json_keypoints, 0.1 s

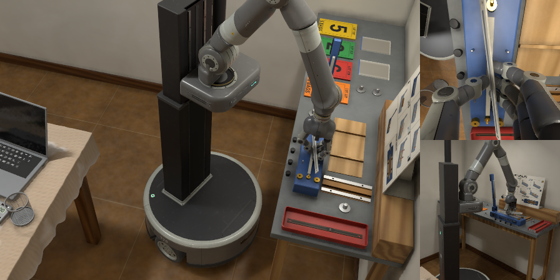R 484 49 80, 1 2 -100, 93 38 2, 0, tips 0 -12 172, 30 8 176, 0 9 177, -30 9 177. Base. Camera 921 -1196 1495, -40 54 -74, 79 61 2
{"arm": {"points": [482.4, 46.9, 200.4, 474.4, 45.6, 80.3, 492.9, 53.2, 80.6], "thumb": [0.0, -12.2, 172.1], "index": [30.3, 7.7, 176.2], "middle": [0.0, 9.2, 176.7], "ring": [-30.3, 9.4, 177.1]}, "base": [0.0, 0.0, 0.000]}

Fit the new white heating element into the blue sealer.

{"arm": {"points": [481.6, 46.3, 202.3, 473.1, 45.1, 82.2, 491.7, 52.6, 82.5], "thumb": [0.0, -11.5, 172.6], "index": [30.3, 3.7, 176.2], "middle": [0.0, 5.2, 175.7], "ring": [-30.3, 5.4, 176.1]}, "base": [-0.1, 0.0, 0.000]}
